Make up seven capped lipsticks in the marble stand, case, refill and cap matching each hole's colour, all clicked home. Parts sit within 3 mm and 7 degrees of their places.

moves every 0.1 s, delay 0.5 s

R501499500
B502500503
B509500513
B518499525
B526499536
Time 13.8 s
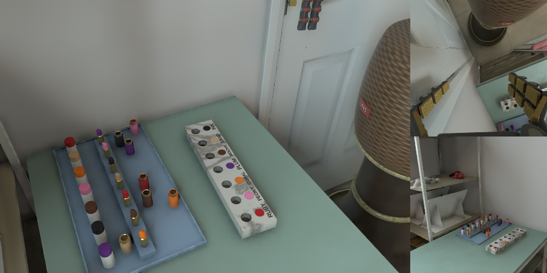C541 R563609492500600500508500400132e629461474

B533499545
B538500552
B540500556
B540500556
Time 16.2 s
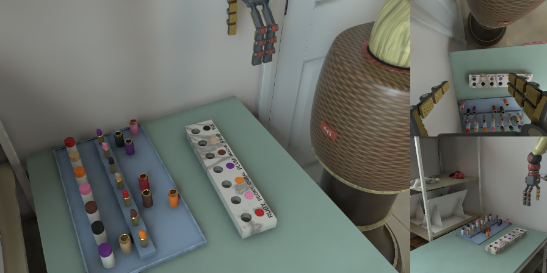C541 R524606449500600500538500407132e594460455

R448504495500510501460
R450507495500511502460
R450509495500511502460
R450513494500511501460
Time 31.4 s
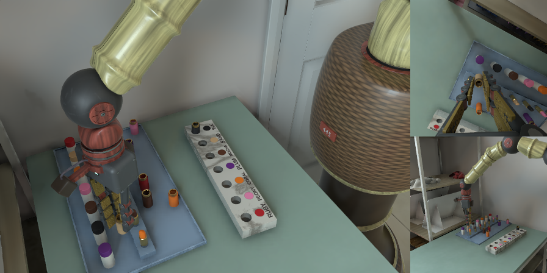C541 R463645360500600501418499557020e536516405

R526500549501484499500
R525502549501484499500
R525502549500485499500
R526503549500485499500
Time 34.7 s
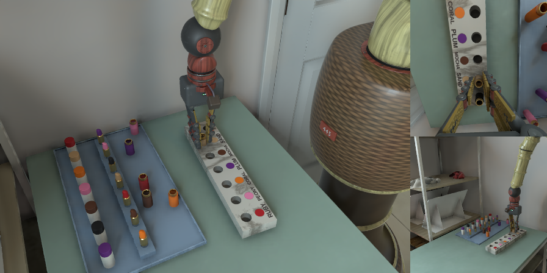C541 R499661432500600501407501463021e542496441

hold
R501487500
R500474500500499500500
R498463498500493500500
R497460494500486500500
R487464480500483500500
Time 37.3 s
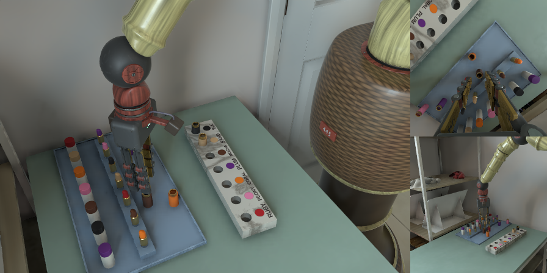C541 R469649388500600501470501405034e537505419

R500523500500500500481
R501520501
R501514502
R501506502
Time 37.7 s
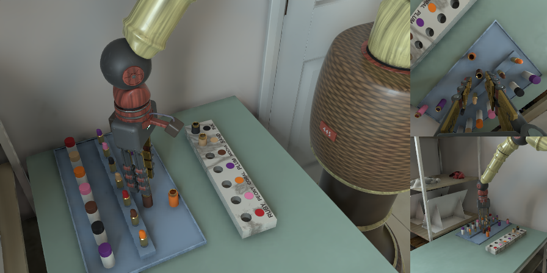C541 R469651388500600501470501405034e537506419

hold
hold
hold
hold
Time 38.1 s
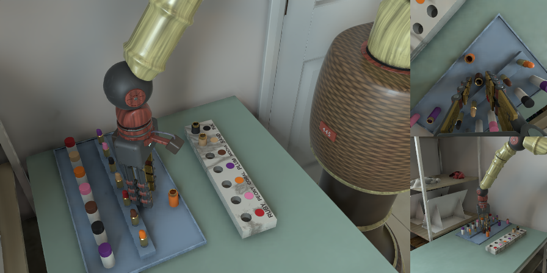C541 R469660387500600501470501405034e533512417

R500498501499500500494
R500497501499501500500
R502490502500507500500
R505483504500513500500
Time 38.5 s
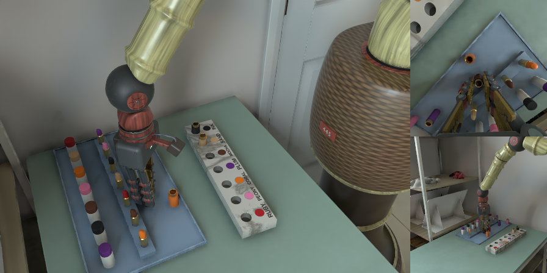C541 R469661388500600501470501405020e533514417

R513478512500516500500
R522479522500517500500
R530482529500517500500
R534487532500517499500
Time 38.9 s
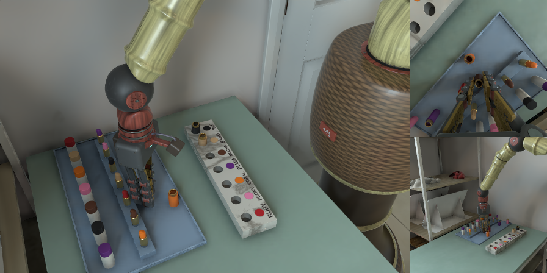C541 R469661388500600500468500405020e533514417

R534490533500517499500
R534493533500517499500
R535496533501517499500
R535499532501517499500
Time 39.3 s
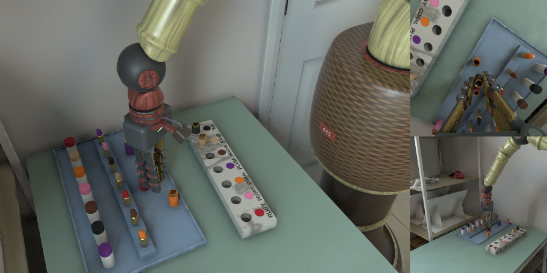C541 R476653394499600500447500415020e537505421

R531501529500517499500
R526503525500517500500
R518505518501517500500
R511506510501516500500
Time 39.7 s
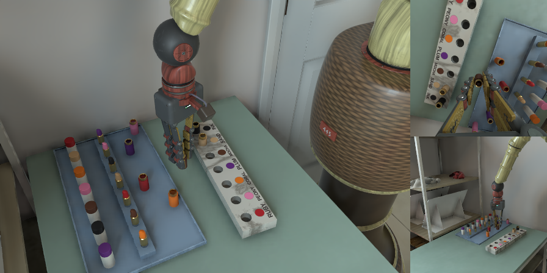C541 R490650408500600500427500431020e545495428

R505504504500510499500
hold
hold
R501498501
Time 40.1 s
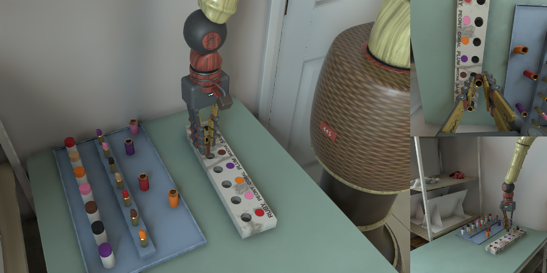C541 R503652420500600500411500455020e549490435

R501499501
R501504501
R501509501
R501511500500500501500
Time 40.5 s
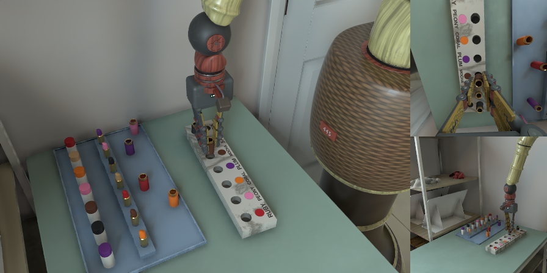C541 R504653421501600500407501463020e549491435

R501510500
R501509501
R501509501
hold
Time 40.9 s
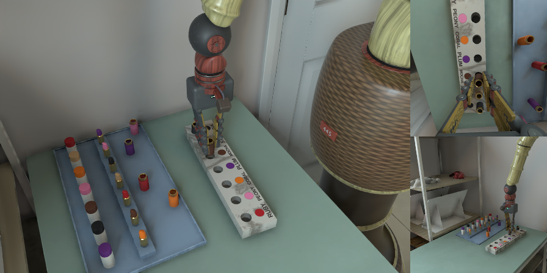C541 R504655421501600500407501463020e548491435

R501500500
hold
hold
R501499501500500500514
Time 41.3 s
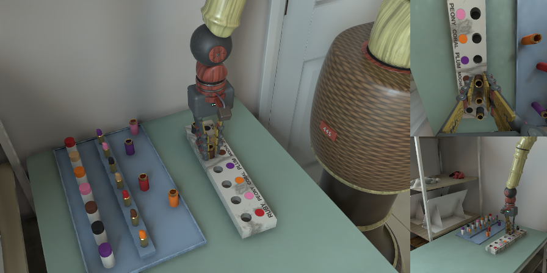C541 R504660421500600500407500463020e546495434

hold
hold
hold
hold
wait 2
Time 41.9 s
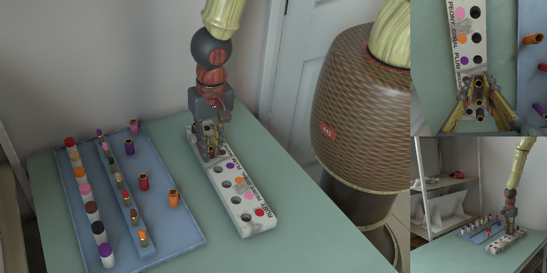C541 R504660421500600500407500463020e545496434

hold
R500489501
R500479501
R500471500
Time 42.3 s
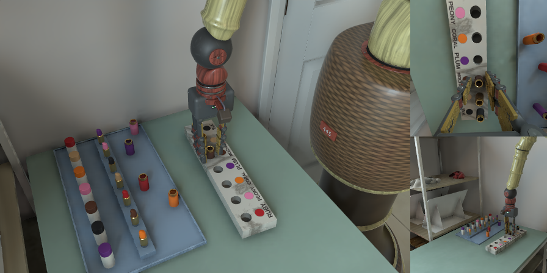C541 R504661421500600500407500463034e545496434

R499472501
R488479502
R477489505
R463496507
R453498510
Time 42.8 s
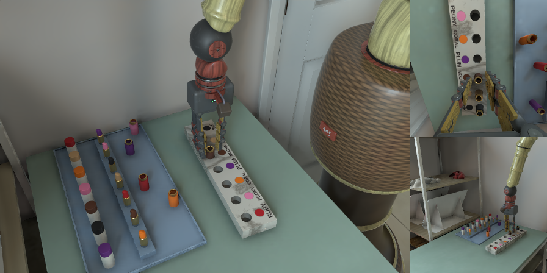C541 R504655421500600500407500463034e547493435

R450500511
R449500511
R450501510
R450503509
